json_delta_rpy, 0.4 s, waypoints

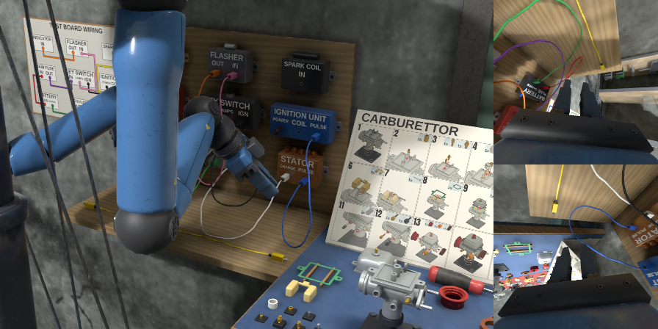R 413 -259 166, 44 -49 -76, 84 51 16, 21. L 419 118 170, 41 41 -81, -79 61 -9, 21. Base. Camera -676 -776 677, 83 44 -36, 47 -88 2

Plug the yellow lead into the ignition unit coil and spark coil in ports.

{"right": {"position": {"x": -4.0, "y": -13.8, "z": -59.8}, "rotation": {"roll": -3.6, "pitch": 6.2, "yaw": -23.8}, "grip": 0.18}, "left": {"position": {"x": -8.4, "y": 92.1, "z": -64.1}, "rotation": {"roll": 5.0, "pitch": 0.4, "yaw": 28.1}, "grip": 0.18}}
